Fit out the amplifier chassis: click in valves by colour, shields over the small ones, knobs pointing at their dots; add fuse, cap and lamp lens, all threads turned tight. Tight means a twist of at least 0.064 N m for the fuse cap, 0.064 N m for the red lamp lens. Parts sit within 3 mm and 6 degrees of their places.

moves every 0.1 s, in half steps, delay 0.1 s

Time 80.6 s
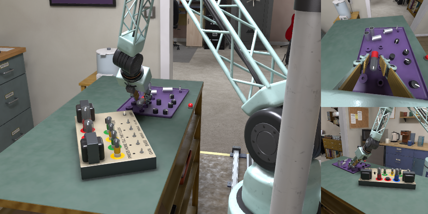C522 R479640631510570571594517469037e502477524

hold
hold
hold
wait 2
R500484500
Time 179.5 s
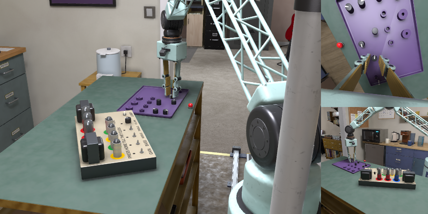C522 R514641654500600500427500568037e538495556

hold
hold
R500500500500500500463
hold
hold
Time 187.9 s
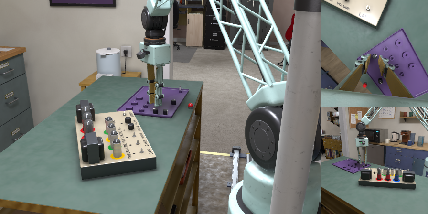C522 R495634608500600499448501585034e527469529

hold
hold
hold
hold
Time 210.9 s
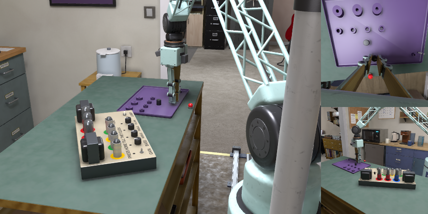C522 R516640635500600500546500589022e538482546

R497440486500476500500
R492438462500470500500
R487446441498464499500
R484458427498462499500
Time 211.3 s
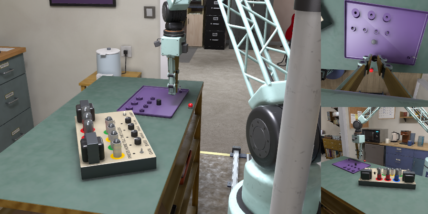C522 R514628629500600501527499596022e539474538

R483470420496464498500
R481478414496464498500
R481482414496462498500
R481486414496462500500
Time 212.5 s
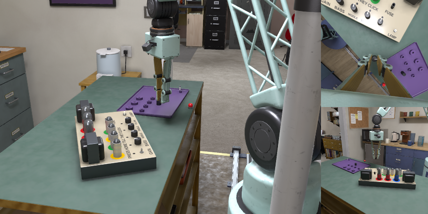C522 R502618576500600502447498585022e535447500

R481498414496464500500
R481500413496464500500
R481500413496462500500
R481500413496462500500
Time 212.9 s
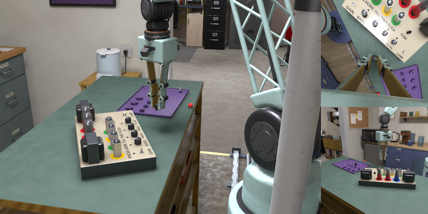C522 R497617554500600502424499564022e534442489

R481500414496464500500
R481502413496464500500
R481502414497464501500
R481502413496462500500
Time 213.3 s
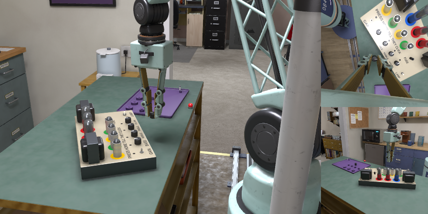C522 R493618535500600502408500540021e533438478

R479504414496462500500
R479506414495464502500
R481508413495464502500
R482512417496464500500
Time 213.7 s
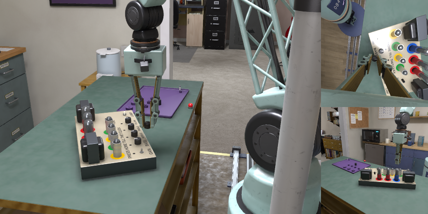C522 R488619516501600502401500513022e532435468

R482514422496466500500
R485518440495474502500
R491520458495482502500
R493522480495490502500
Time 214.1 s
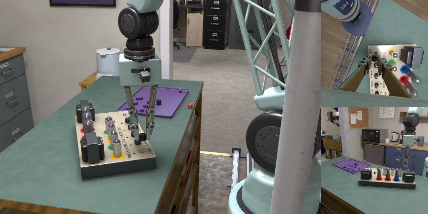C522 R485622501500600502401500490022e529434461

R497520492
R500512500
R500504500500500500500
hold
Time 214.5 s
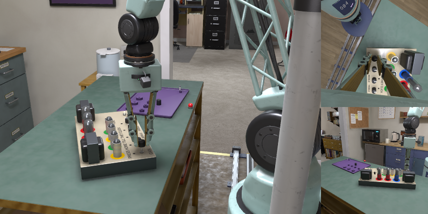C522 R484625499500600499401500487021e526436464

hold
hold
R500506500
R500510500
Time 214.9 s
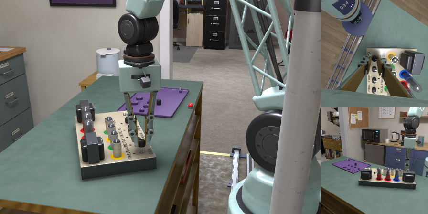C522 R484625499500600500401500487022e526436464

R500512500
R501512498
R500514500
R500514500
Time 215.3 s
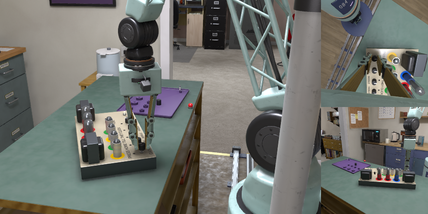C522 R484628499500600500401500487022e524437466

R500514500
R500514500
R500514500
R500516500
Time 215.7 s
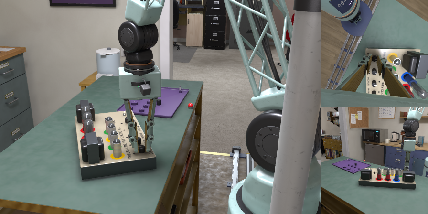C522 R484630499500600500401500487022e521438468

R500518500
hold
hold
R500510500
R500502500500500500510
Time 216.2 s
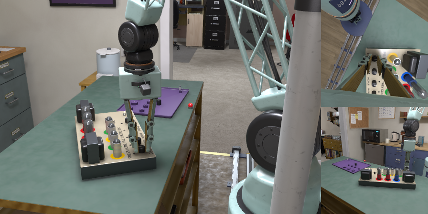C522 R484630499500600500401500487021e521438468

R500500500500500500509
hold
hold
hold
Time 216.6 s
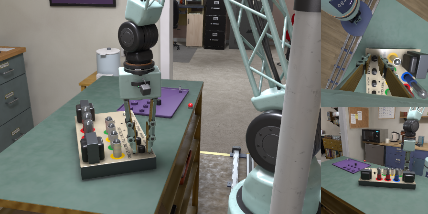C522 R484630499500600500401500487031e521438468

hold
R500486500
R501470503
R504454512
R506450533500502500500
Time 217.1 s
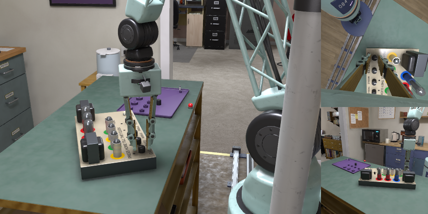C522 R484628499500600500401500487031e524437465

R513460564500504500500
R519472592500506500489
R524484607501506498500
R525488609501506498500
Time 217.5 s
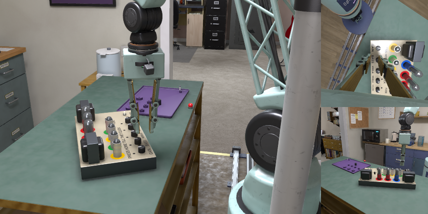C522 R487618512499600499401499489031e532435465

R523494609503506499500
R525494609503506497500
R525496609505506498500
R525498609505508498500
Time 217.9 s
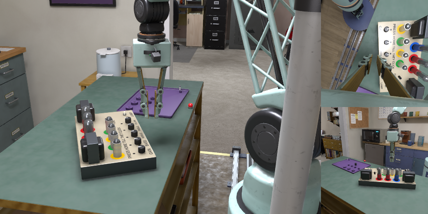C522 R493616535499600498400498493020e534438478

R525500609
R522500610505506498500
R525500609505508498500
R525502609505506498500
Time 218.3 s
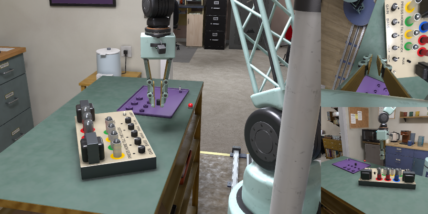C522 R498615559499600498400499498020e535443491

R525504609505506498500
R523504609503506497500
R523502609505506498500
R524504611504506500500
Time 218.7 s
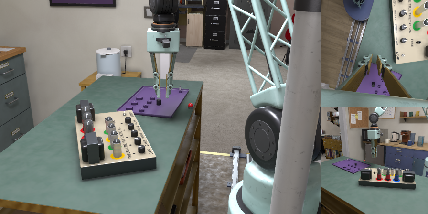C522 R503615579499600498400499502020e536449505

R525504609504506500500
R525506609504506500500
R523506609505506498500
R525508609505506498500
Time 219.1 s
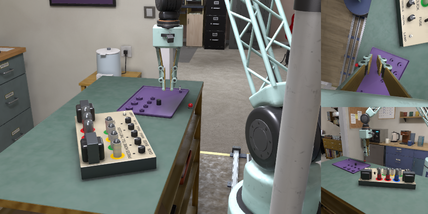C522 R508615606499600498400499507020e538458519

R525510609504506500500
R525508609504506500500
R523510609504506500500
R523514609504506500500
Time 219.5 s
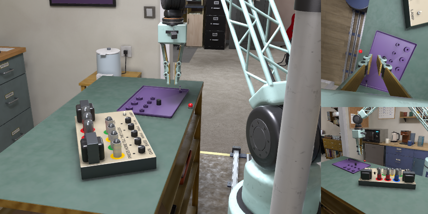C522 R514616629500600498401500512020e540470534

R525514609506506500500
R525516609506506500500
R522520606504506500500
R524526607504508500500
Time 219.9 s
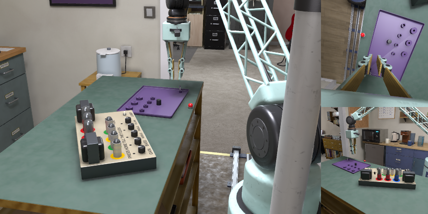C522 R519619653500600498401500516020e542485549

R523534604504508500500
R520542594
R512550565506504500500
R507550535
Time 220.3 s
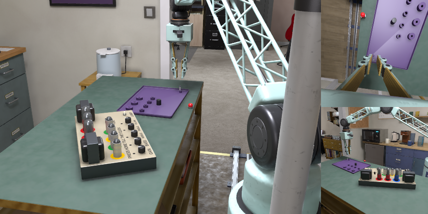C522 R524625675500600497402500521020e544507565

R503538514
R501528507
R499514502
hold
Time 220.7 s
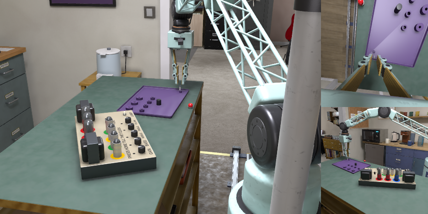C522 R525634679500600499402500522020e545514569

hold
hold
hold
R500506500
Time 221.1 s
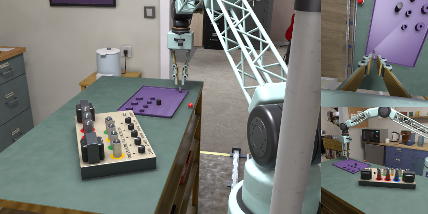C522 R525634679500600500402500522020e545513569

R500512500
R500520500
R500520500
R500516500
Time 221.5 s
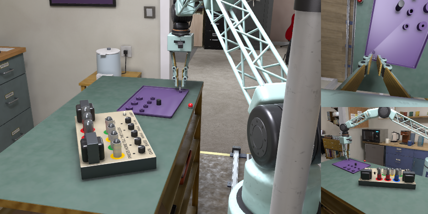C522 R525637679500600500402500522020e545514569

R500508500
hold
R500500500
R500500500500502500480
hold
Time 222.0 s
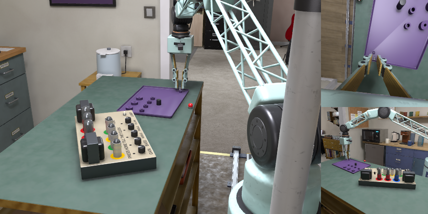C522 R525639679500600500402500522020e545515569

hold
hold
hold
hold
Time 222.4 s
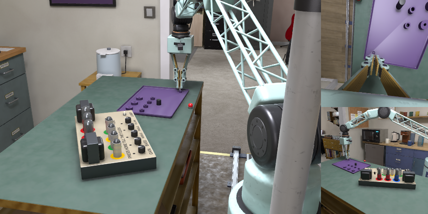C522 R525639679500600500403500523004e545515569

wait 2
R500486500
R498470499
R496450494
R491442485
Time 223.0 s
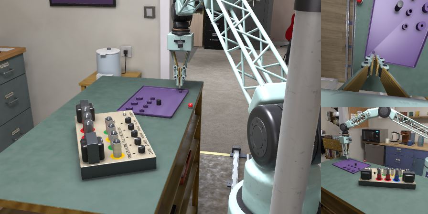C522 R525634679499600500403499523004e545513569

R479436461498500499500
R465440438
R452452422
R448466416
